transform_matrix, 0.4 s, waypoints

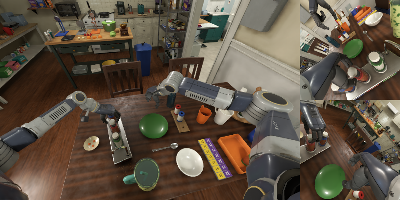R 572 -52 289, 0 0 -100, 85 53 0, 57, tips 15 11 124, 24 83 126, 6 83 125, -10 40 66, -22 39 60. L 537 201 184, 0 0 -100, -25 97 0, 44, tips 15 -17 124, 24 -77 125, 6 -77 125, -10 -40 66, -21 -39 60. Base. Camera 115 -4 778, 70 -5 -71, -7 -100 0
right matrix: -0.527 0.850 -0.003 0.572 0.850 0.527 -0.004 -0.052 -0.002 -0.004 -1.000 0.289; gripper: 0.057; thumb: 0.015 0.011 0.124; index: 0.024 0.083 0.126; middle: 0.006 0.083 0.125; ring: -0.010 0.040 0.066; little: -0.022 0.039 0.060
left matrix: -0.968 -0.252 -0.003 0.537 -0.252 0.968 0.001 0.201 0.002 0.002 -1.000 0.184; gripper: 0.044; thumb: 0.015 -0.017 0.124; index: 0.024 -0.077 0.125; middle: 0.006 -0.077 0.125; ring: -0.010 -0.040 0.066; little: -0.021 -0.039 0.060
base: 0.000 0.000 0.000

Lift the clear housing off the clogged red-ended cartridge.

right matrix: -0.527 0.850 -0.003 0.572 0.850 0.527 -0.002 -0.051 0.000 -0.004 -1.000 0.289; index: 0.024 0.084 0.126; little: -0.021 0.039 0.060
left matrix: -0.787 0.616 -0.003 0.537 0.616 0.787 0.007 0.201 0.007 0.004 -1.000 0.184; gripper: 0.045; index: 0.025 -0.077 0.125; middle: 0.007 -0.077 0.125; ring: -0.010 -0.040 0.065
